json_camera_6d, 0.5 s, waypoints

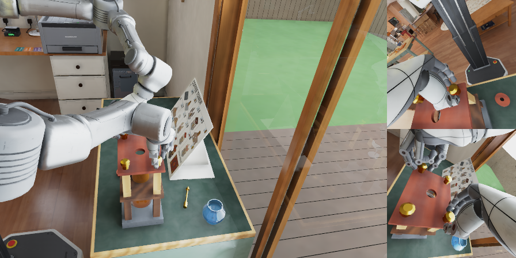R -107 90 872, -9 82 56, 18 -54 82, 29, tips 15 28 133, 26 72 135, 7 73 134, -11 47 60. L -232 10 967, -9 81 57, 86 -22 45, 32, tips 14 -26 134, 26 -75 135, 7 -74 135, -11 -45 66. Base. Camera 866, 9 -82 -57
{"right": {"position": [-0.107, 0.090, 0.872], "rotation": [-0.980, -0.170, 0.099, 0.177, -0.545, 0.820], "gripper": 0.029, "thumb": [0.015, 0.028, 0.133], "index": [0.026, 0.072, 0.135], "middle": [0.007, 0.073, 0.134], "ring": [-0.011, 0.047, 0.060]}, "left": {"position": [-0.232, 0.010, 0.967], "rotation": [-0.495, -0.535, 0.685, 0.864, -0.224, 0.450], "gripper": 0.032, "thumb": [0.014, -0.026, 0.134], "index": [0.026, -0.075, 0.135], "middle": [0.007, -0.074, 0.135], "ring": [-0.011, -0.045, 0.066]}, "base": [0.000, 0.000, 0.000]}

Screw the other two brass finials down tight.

{"right": {"position": [-0.107, 0.088, 0.872], "rotation": [-0.773, 0.305, -0.556, -0.628, -0.489, 0.605], "gripper": 0.030, "thumb": [0.015, 0.028, 0.134], "index": [0.026, 0.074, 0.135], "middle": [0.007, 0.074, 0.135], "ring": [-0.011, 0.044, 0.071]}, "left": {"position": [-0.230, 0.009, 0.967], "rotation": [-0.979, -0.172, 0.107, 0.186, -0.552, 0.813], "gripper": 0.031, "thumb": [0.015, -0.027, 0.134], "index": [0.025, -0.074, 0.135], "middle": [0.007, -0.074, 0.135], "ring": [-0.011, -0.044, 0.070]}, "base": [0.000, 0.000, 0.000]}
